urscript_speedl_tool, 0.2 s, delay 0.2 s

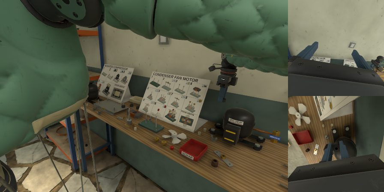R 385 260 756, -5 100 5, 67 0 74, 23. L -395 -211 1100, 80 7 59, 60 -2 -80, 110. Base. Camera 459, 0 31 95, 100 0 0

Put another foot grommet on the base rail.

speedl(in_tool([0.002, -0.048, -0.001, 0.00, 0.00, 0.00]), a=5) # right
rq_move(216) # right
speedl(in_tool([0.000, 0.000, 0.000, 0.00, 0.00, 0.00]), a=5) # left
rq_move(0) # left
set_base([0.000, 0.000, 0.00])
